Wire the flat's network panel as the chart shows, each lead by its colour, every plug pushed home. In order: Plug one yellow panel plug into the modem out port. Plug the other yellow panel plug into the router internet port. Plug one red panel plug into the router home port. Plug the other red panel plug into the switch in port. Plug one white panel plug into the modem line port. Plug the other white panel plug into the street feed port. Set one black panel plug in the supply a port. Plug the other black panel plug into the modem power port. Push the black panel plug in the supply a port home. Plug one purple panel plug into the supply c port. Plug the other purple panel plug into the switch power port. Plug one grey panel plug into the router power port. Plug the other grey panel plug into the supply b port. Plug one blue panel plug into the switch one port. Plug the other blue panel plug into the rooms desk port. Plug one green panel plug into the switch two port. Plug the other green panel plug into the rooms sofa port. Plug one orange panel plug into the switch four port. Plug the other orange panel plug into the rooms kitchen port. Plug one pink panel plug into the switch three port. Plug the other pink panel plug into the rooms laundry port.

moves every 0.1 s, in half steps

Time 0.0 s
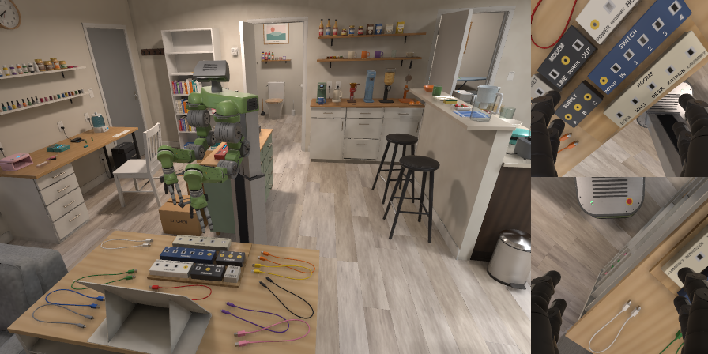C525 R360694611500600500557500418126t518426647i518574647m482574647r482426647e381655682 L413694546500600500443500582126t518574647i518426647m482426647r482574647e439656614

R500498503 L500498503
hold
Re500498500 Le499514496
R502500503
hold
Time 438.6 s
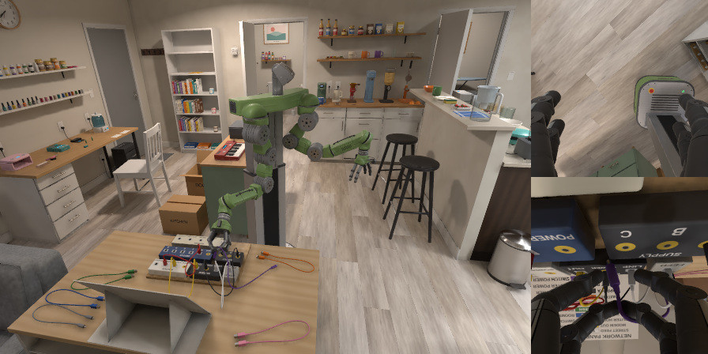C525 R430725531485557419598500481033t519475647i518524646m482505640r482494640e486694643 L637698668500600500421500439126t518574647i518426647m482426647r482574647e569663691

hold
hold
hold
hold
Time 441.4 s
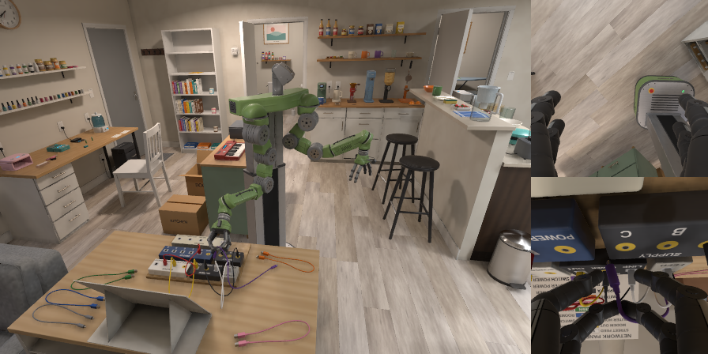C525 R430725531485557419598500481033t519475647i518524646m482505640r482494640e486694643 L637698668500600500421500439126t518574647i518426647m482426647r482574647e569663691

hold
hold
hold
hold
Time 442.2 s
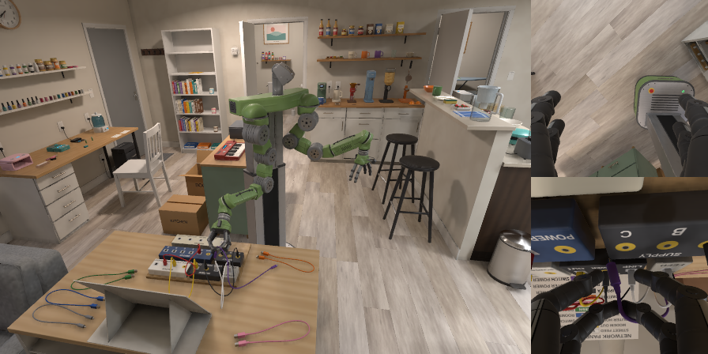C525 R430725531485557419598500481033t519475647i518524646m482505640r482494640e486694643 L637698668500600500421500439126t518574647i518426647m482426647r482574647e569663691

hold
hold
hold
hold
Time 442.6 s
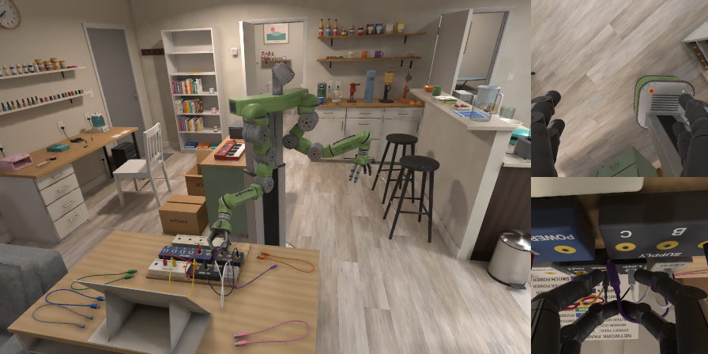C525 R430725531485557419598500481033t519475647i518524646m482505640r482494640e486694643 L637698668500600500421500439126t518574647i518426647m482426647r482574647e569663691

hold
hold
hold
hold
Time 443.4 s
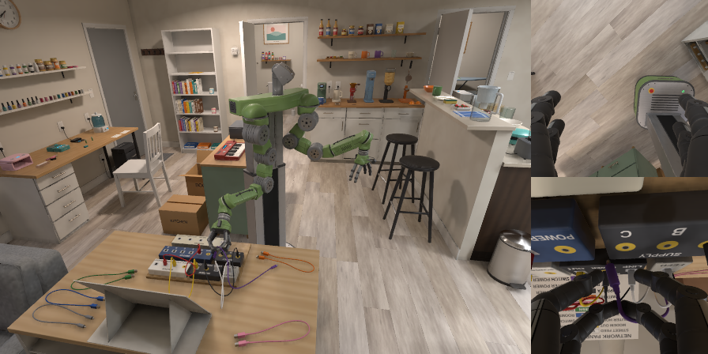C525 R430725531485557419598500481033t519475647i518524646m482505640r482494640e486694643 L637698668500600500421500439126t518574647i518426647m482426647r482574647e569663691

hold
hold
hold
hold
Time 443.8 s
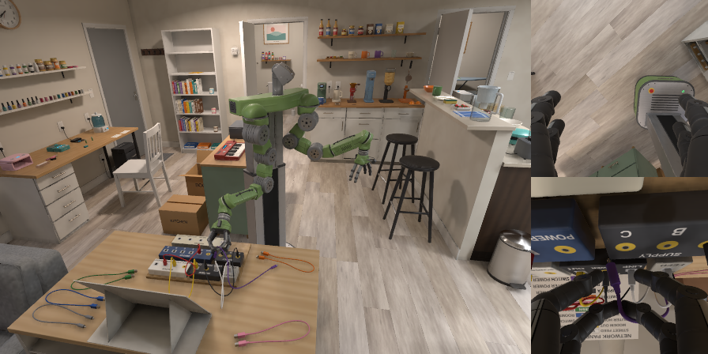C525 R430725531485557419598500481033t519475647i518524646m482505640r482494640e486694643 L637698668500600500421500439126t518574647i518426647m482426647r482574647e569663691

hold
hold
hold
hold
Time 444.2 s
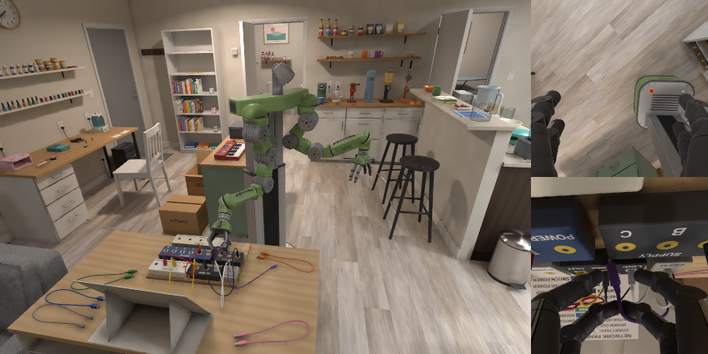C525 R430725531485557419598500481033t519475647i518524646m482505640r482494640e486694643 L637698668500600500421500439126t518574647i518426647m482426647r482574647e569663691

hold
hold
hold
hold
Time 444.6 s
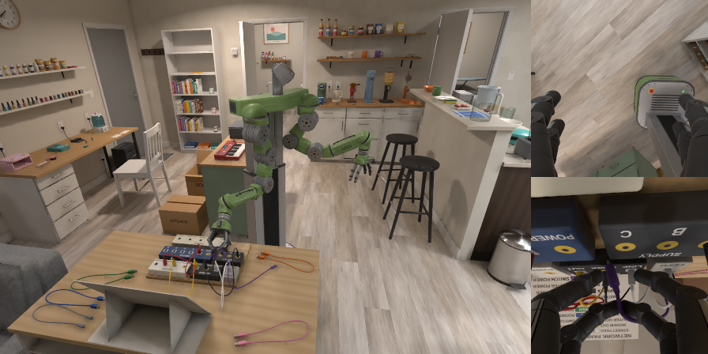C525 R430725531485557419598500481033t519475647i518524646m482505640r482494640e486694643 L637698668500600500421500439126t518574647i518426647m482426647r482574647e569663691

hold
hold
hold
hold
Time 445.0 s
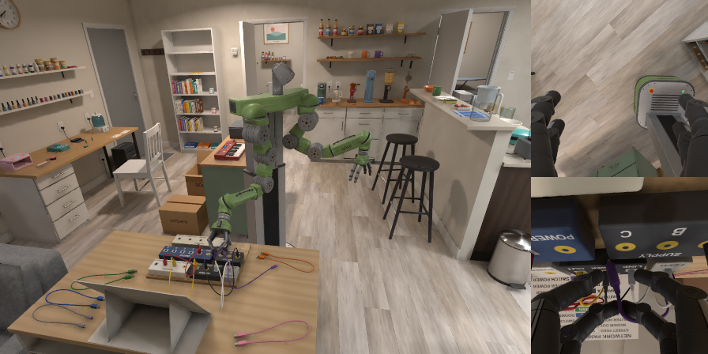C525 R430725531485557419598500481033t519475647i518524646m482505640r482494640e486694643 L637698668500600500421500439126t518574647i518426647m482426647r482574647e569663691

hold
hold
hold
hold
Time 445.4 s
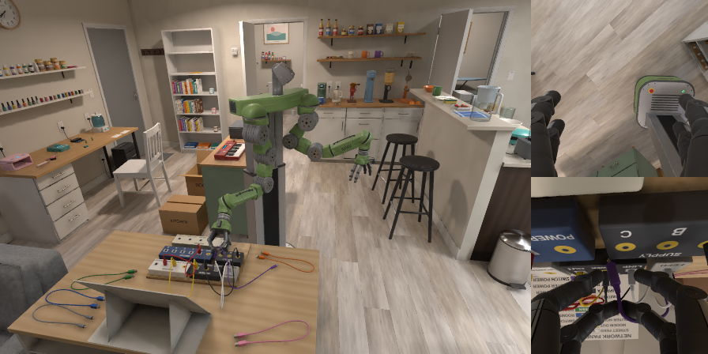C525 R430725531485557419598500481033t519475647i518524646m482505640r482494640e486694643 L637698668500600500421500439126t518574647i518426647m482426647r482574647e569663691

R500496503498500501500
R501494502497500502500
R502492503495500506500
R503488505491498509500
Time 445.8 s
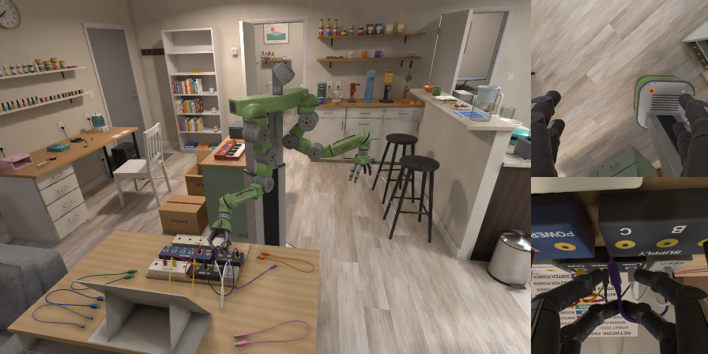C525 R431724531484555418598501481033t519475647i518524646m482505640r482494640e486694644 L637698668500600500421500439126t518574647i518426647m482426647r482574647e569663691

R505484507487498509500
R505482507485498510500
R506480508485500513500
R507480510483498514500
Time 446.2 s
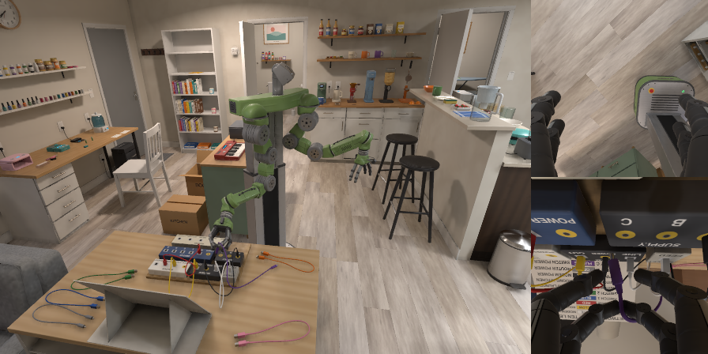C525 R432721532481546413598507482033t519475647i518524646m482505640r482494640e490693648 L637698668500600500421500439126t518574647i518426647m482426647r482574647e569663691

R509484509483498514500
R507490507483498514500
R507494507483498514500
R506496508483498514500
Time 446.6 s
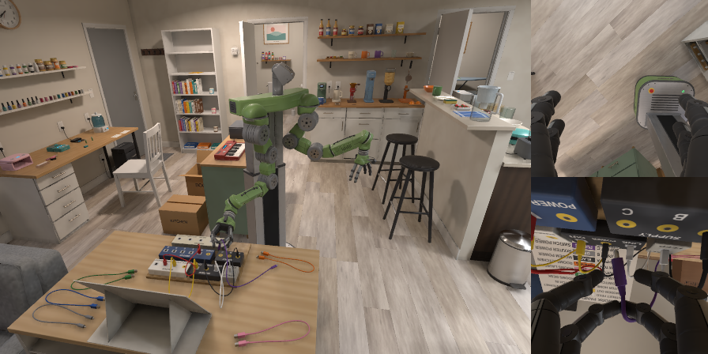C525 R434718533478534408597515482033t519475647i518524646m482505640r482494640e493693653 L637698668500600500421500439126t518574647i518426647m482426647r482574647e569663691

R505498507485498510500
R503498505489498508500
R502498503492500506500
hold
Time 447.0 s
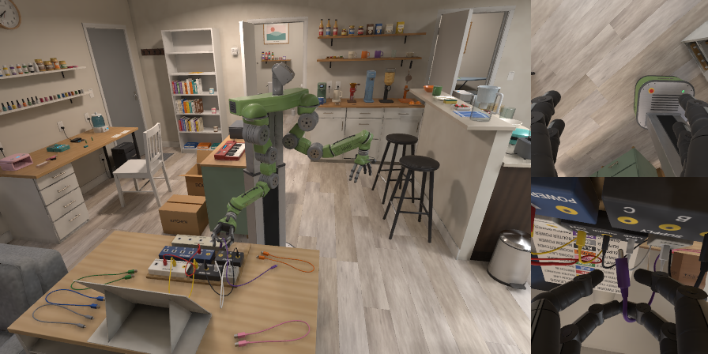C525 R434717534477524406596520481033t519475647i518524646m482505640r482494640e494693655 L637698668500600500421500439126t518574647i518426647m482426647r482574647e569663691

R498500501498500501500
hold
hold
hold
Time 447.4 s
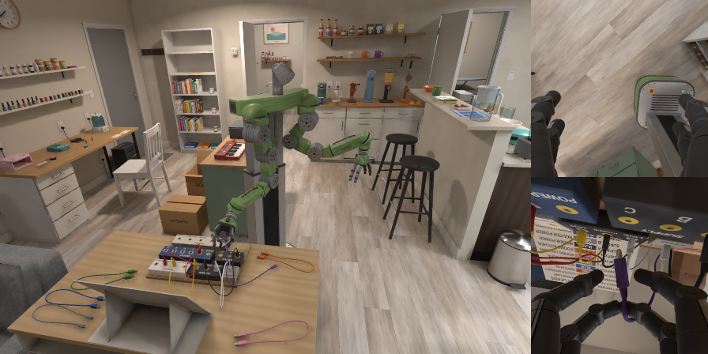C525 R434717534477524406596520481033t519475647i518524646m482505640r482494640e494693655 L637698668500600500421500439126t518574647i518426647m482426647r482574647e569663691

hold
hold
R501500502
R501500502503500498500
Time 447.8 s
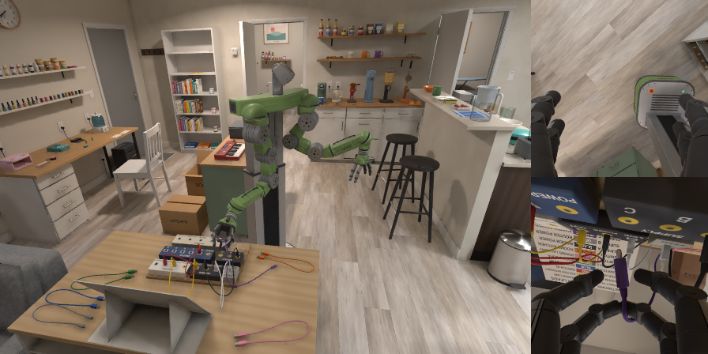C525 R434717535477524406596520481033t519475647i518524646m482505640r482494640e494693655 L637698668500600500421500439126t518574647i518426647m482426647r482574647e569663691

R502502503507500495500
R502502503510502493500
R502506503515502490500
R502506503515502487500
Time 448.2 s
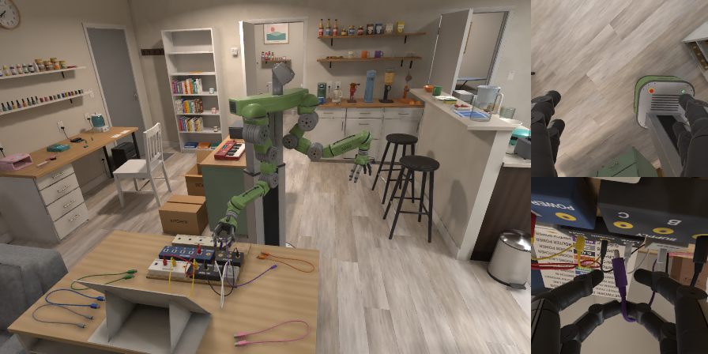C525 R435718535477531408597517482033t519475647i518524646m482505640r482494640e494693655 L637698668500600500421500439126t518574647i518426647m482426647r482574647e569663691

R502506506517502486500
R502508506518502484500
R503508505521502485500
R503508505521502485500
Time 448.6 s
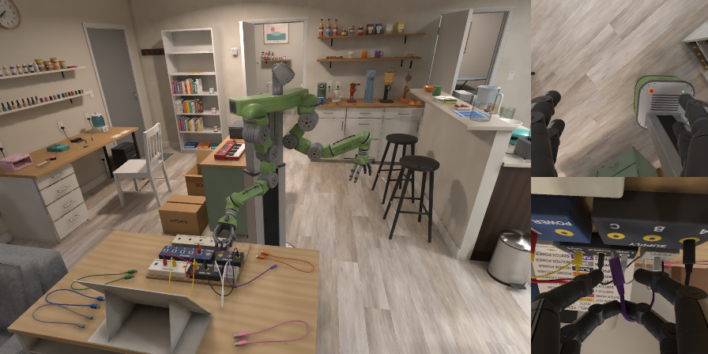C525 R436720536480545413598509482033t519475647i518524646m482505640r482494640e493692654 L637698668500600500421500439126t518574647i518426647m482426647r482574647e569663691

R502506506520502486500
R501506504517502486500
R502504503513502488500
R502504503513502491500
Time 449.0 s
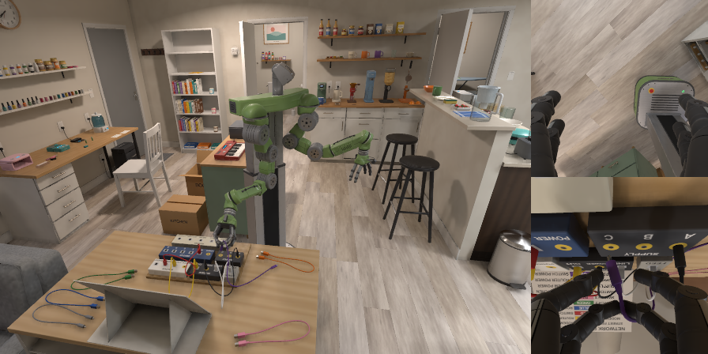C525 R437722537483557420598502481033t519475647i518524646m482505640r482494640e490692651 L637698668500600500421500439126t518574647i518426647m482426647r482574647e569663691

R501502502510500493500
hold
R498500501502500499500
hold
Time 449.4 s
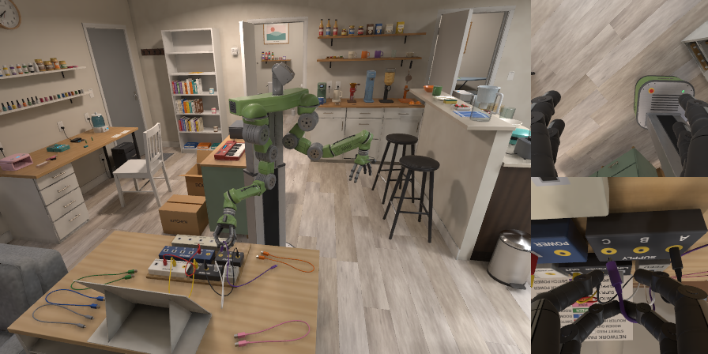C525 R437723537485561422598500481033t519475647i518524646m482505640r482494640e489692649 L637698668500600500421500439126t518574647i518426647m482426647r482574647e569663691

hold
hold
hold
hold
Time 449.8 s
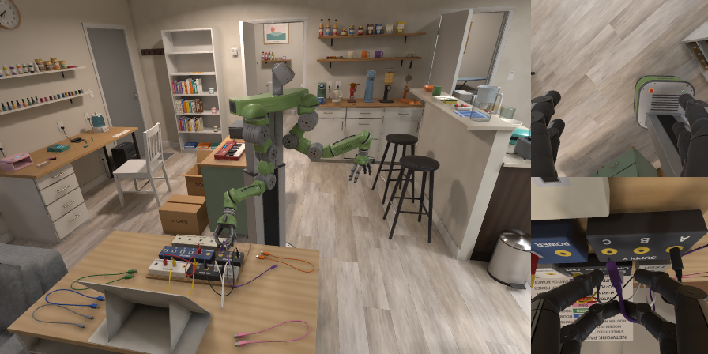C525 R437723537485561422598500481033t519475647i518524646m482505640r482494640e489692649 L637698668500600500421500439126t518574647i518426647m482426647r482574647e569663691

R500500500
hold
R499504498
R498506497
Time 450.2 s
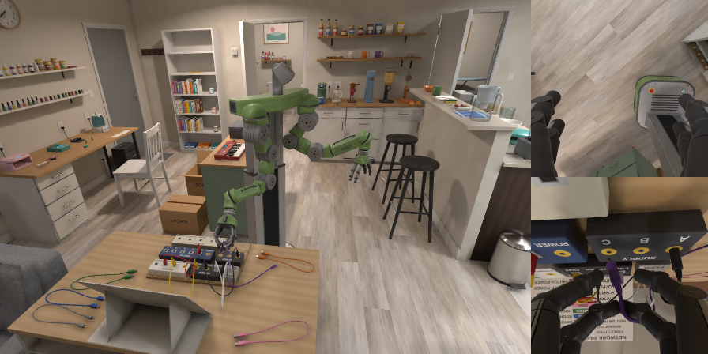C525 R437723537485561422598500481033t519475647i518524646m482505640r482494640e489692649 L637698668500600500421500439126t518574647i518426647m482426647r482574647e569663691

R498506497
R498506497
hold
R499502498
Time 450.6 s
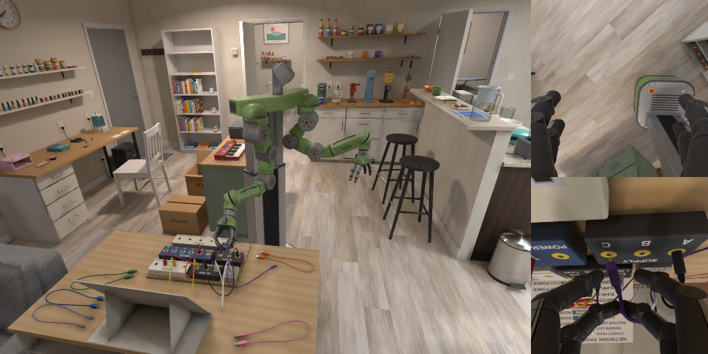C525 R437724536485561422598500481033t519475647i518524646m482505640r482494640e489692649 L637698668500600500421500439126t518574647i518426647m482426647r482574647e569663691

hold
hold
R500500503
hold
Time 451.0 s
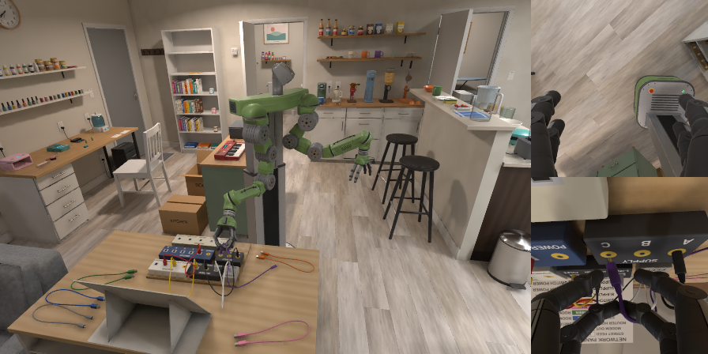C525 R437724536485561422598500481033t519475647i518524646m482505640r482494640e489692649 L637698668500600500421500439126t518574647i518426647m482426647r482574647e569663691

hold
hold
hold
hold
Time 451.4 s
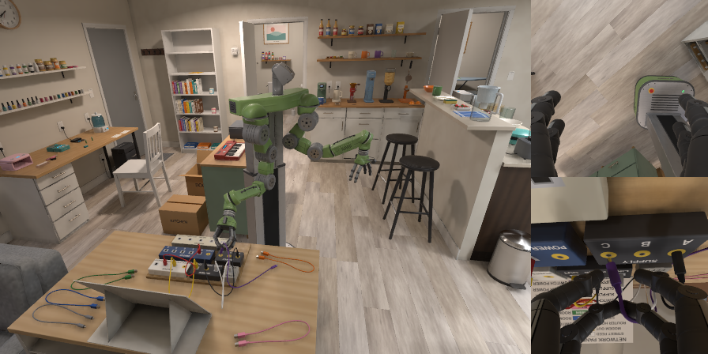C525 R437724536485561422598500481033t519475647i518524646m482505640r482494640e489692649 L637698668500600500421500439126t518574647i518426647m482426647r482574647e569663691

hold
hold
hold
hold
R498502501
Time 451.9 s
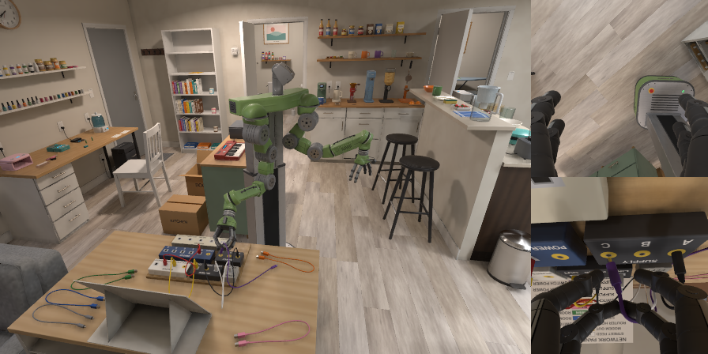C525 R437724536485561422598500481033t519475647i518524646m482505640r482494640e489692649 L637698668500600500421500439126t518574647i518426647m482426647r482574647e569663691

R497504502
R497504502
R498504501
R501504502
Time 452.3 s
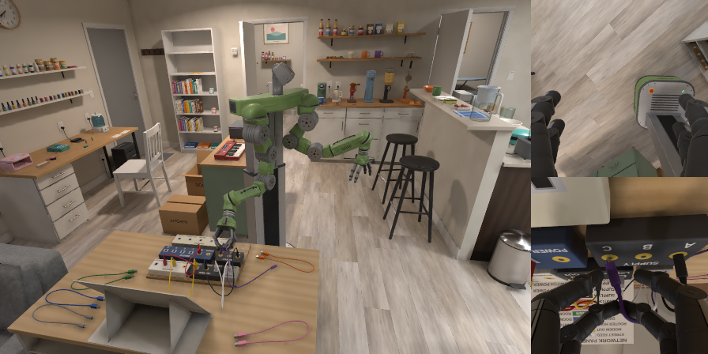C525 R437725536485561422598500481033t519475647i518524646m482505640r482494640e489692649 L637698668500600500421500439126t518574647i518426647m482426647r482574647e569663691

R501504502
R498504501
R498504501
hold
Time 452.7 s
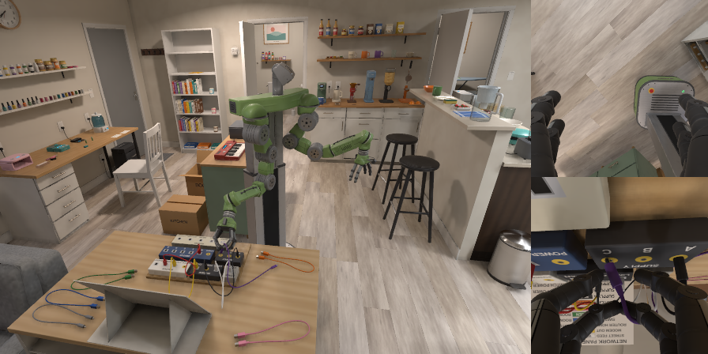C525 R437726537485561422598500481033t519475647i518524646m482505640r482494640e489692649 L637698668500600500421500439126t518574647i518426647m482426647r482574647e569663691

hold
hold
hold
R498498501500500503500
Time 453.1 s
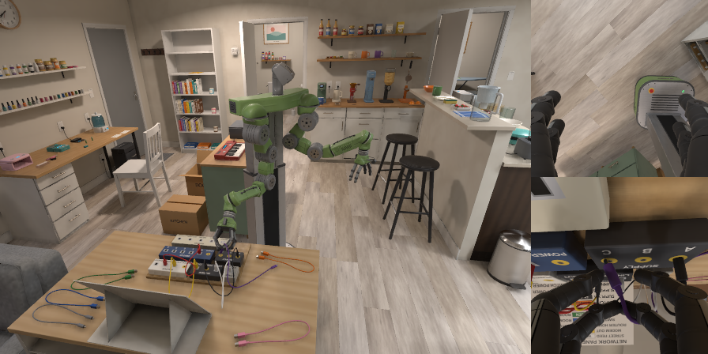C525 R437726537485561422598500481033t519475647i518524646m482505640r482494640e489692649 L637698668500600500421500439126t518574647i518426647m482426647r482574647e569663691

R498498501500500507500
R498500501501500512500
R497498500499500516500
R497496500499500516500
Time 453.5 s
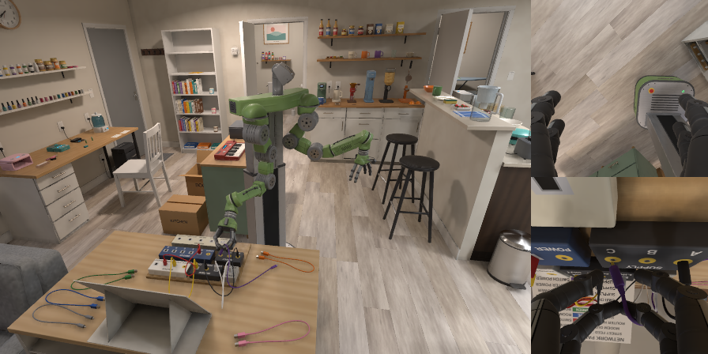C525 R436726536479559422598509481033t519475647i518524646m482505640r482494640e489692650 L637698668500600500421500439126t518574647i518426647m482426647r482574647e569663691

R498496501498500514500
R497498502500500510500
R498500501499500506500
R497500500500500503500
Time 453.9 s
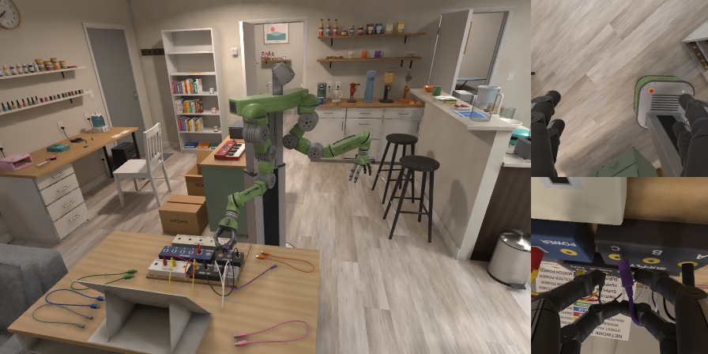C525 R436726537476558422597515481033t519475647i518524646m482505640r482494640e489692652 L637698668500600500421500439126t518574647i518426647m482426647r482574647e569663691

hold
hold
hold
hold
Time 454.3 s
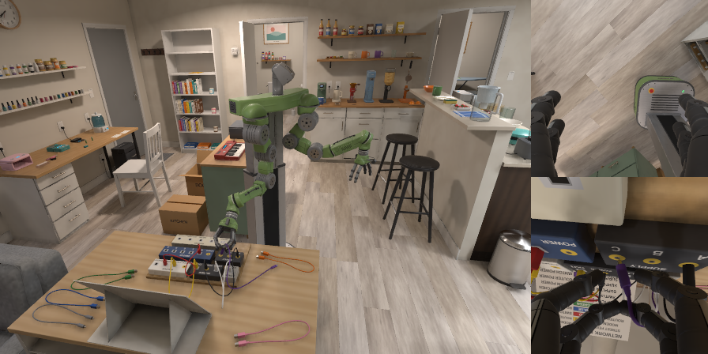C525 R436726536476558422597515481033t519475647i518524646m482505640r482494640e489692652 L637698668500600500421500439126t518574647i518426647m482426647r482574647e569663691

hold
hold
hold
hold
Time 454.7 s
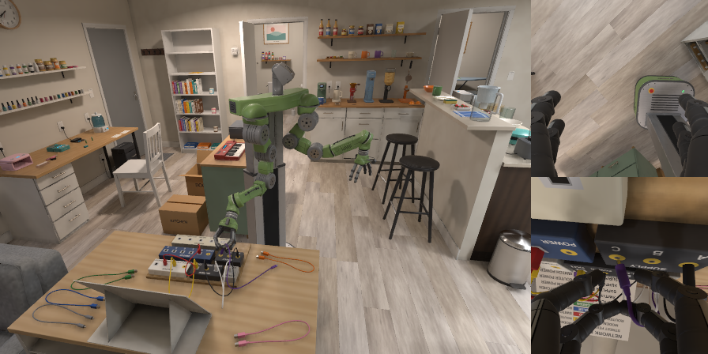C525 R436726536476558422597515481033t519475647i518524646m482505640r482494640e489692652 L637698668500600500421500439126t518574647i518426647m482426647r482574647e569663691

hold
hold
hold
hold
